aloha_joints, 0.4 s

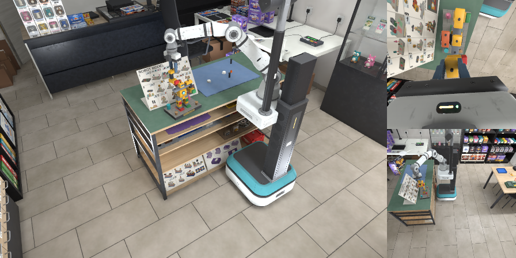R joints -59 38 60 0 83 131, 392 553 330, 0 -1 -100, -95 -31 0, 29. Torso joints 500. Base. Camera -994 1189 1120, 66 -36 -65, -51 -86 -4
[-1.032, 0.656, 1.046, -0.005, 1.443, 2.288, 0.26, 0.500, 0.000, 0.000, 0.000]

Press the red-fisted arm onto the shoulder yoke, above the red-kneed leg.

[-1.089, 0.752, 1.109, -0.004, 1.278, 2.515, 0.00, 0.500, 0.000, 0.000, 0.000]
